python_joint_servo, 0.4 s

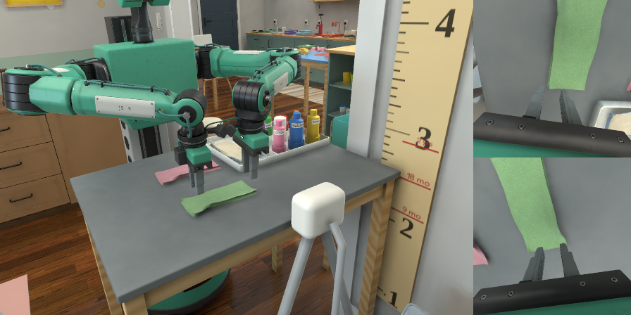R joints 100 26 -103 82 104 -84 -29, 651 -120 75, -8 2 -100, 99 -12 -8, 27. L joints 93 14 -93 71 97 -91 -39, 670 30 77, -7 1 -100, -99 11 7, 27. Torso joints 516. Base. Camera 1348 -435 489, -77 48 -41, 55 83 -5
right.servo_j([1.738, 0.460, -1.803, 1.438, 1.813, -1.469, -0.507])
right.gripper.move(0.027)
left.servo_j([1.626, 0.247, -1.629, 1.244, 1.690, -1.588, -0.683])
left.gripper.move(0.027)
torso.move(0.516)
base.move(0.000, 0.000, 0.000)

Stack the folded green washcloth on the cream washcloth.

right.servo_j([1.700, 0.451, -1.819, 1.410, 1.772, -1.436, -0.572])
left.servo_j([1.585, 0.238, -1.639, 1.230, 1.657, -1.546, -0.648])
